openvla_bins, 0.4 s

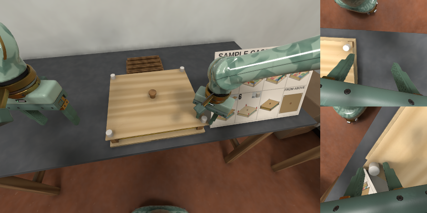R 167 43 511, 0 62 79, -84 -43 33, 40. L -271 36 366, 1 62 79, -100 0 1, 80. Base. Head 0 52. Camera 517, 0 -62 -79

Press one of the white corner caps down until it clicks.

127 118 115 130 128 128 99 128 128 128 128 128 128 184 128 128 128 128 128
